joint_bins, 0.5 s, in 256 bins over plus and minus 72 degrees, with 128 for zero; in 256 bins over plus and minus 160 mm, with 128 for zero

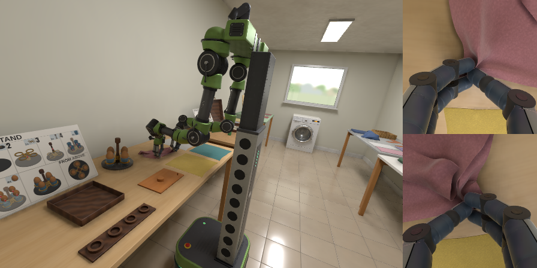R joints -13 -2 96 37 -78 110, 452 -68 852, 1 0 -100, -17 -99 0, 0, tips 0 -6 145, 12 2 147, -12 3 147. L joints -5 0 93 40 -88 97, 467 115 854, 1 0 -100, 1 -100 0, 0, tips 0 6 146, 12 -3 147, -12 -3 147. Torso joints 728. Base. Camera -323 1123 1381, 41 -87 -26, -89 -45 11

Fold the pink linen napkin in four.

129 128 135 127 124 126 0 128 128 128 128 128 128 128 128 128 127 127 137 127 129 132 0 128 128 128 128 128 128 128 128 128 128 128 128 128
